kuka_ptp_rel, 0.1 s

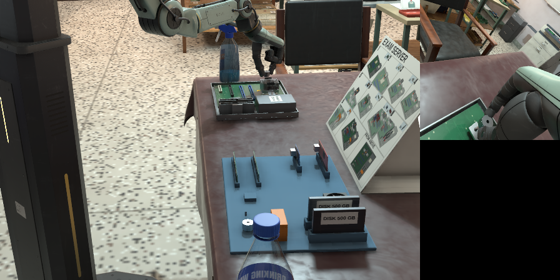R joints -5 28 64 -15 -56 24, 770 35 845, 2 -1 -100, 97 -25 2, 7, tips 19 38 148, 21 73 150, 8 54 76, -13 51 68. Torso joints 730. Base. Camera -669 -1157 1398, 64 66 -40, 71 -70 -2

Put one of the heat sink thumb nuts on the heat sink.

PTP_REL {A1 -0.01, A2 0.34, A3 -0.87, A4 -0.11, A5 0.47, A6 0.16}
GRIP(0.0)
